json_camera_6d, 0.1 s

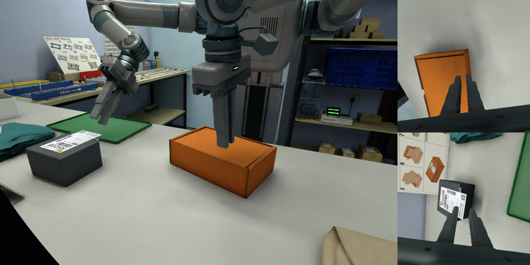R -283 -42 635, -30 89 -34, 27 43 86, 24. L 57 14 476, 8 87 49, -60 44 -67, 12. Base. Camera 311, 2 -93 -37
{"right": {"position": [-0.283, -0.042, 0.635], "rotation": [-0.912, -0.168, 0.373, 0.274, 0.427, 0.862], "gripper": 0.024}, "left": {"position": [0.057, 0.014, 0.476], "rotation": [0.792, 0.240, -0.562, -0.605, 0.436, -0.666], "gripper": 0.012}, "base": [0.000, 0.000, 0.000]}

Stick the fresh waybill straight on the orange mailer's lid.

{"right": {"position": [-0.299, -0.007, 0.618], "rotation": [-0.916, -0.164, 0.366, 0.269, 0.426, 0.864], "gripper": 0.024}, "left": {"position": [0.057, 0.015, 0.475], "rotation": [0.791, 0.242, -0.563, -0.606, 0.438, -0.664], "gripper": 0.012}, "base": [0.000, 0.000, 0.000]}
